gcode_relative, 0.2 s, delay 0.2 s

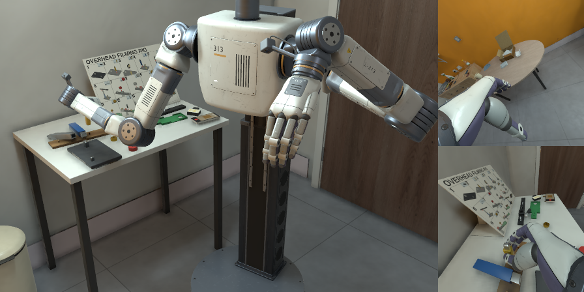R 63 -733 112, -25 -66 -71, -92 38 -3, 9, tips 15 34 124, 24 57 125, 5 59 125, -10 41 57, -22 41 51. L 520 347 433, 0 0 -100, -100 0 0, 96, tips 15 12 123, 21 -106 124, 4 -106 125, -13 -107 122, -28 -104 102. Base. Camera 1275 680 841, -76 -48 -45, -54 84 0

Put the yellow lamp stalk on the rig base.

T1 G91 G1 X-5.4 Y8.5 Z0.3 A-5.4 B-11.0 C1.4 S0.0
